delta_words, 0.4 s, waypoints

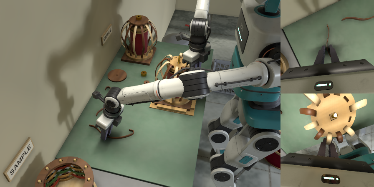R 234 797 938, 5 100 -5, 72 0 70, 11. L -154 942 760, -23 97 12, 50 0 87, 21. Base. Camera 958, 0 68 73, 100 1 0

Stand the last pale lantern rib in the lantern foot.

R down 6 tipaway 0 open 17 L down 1 near 1 tipaway 0 close 21 B500500500
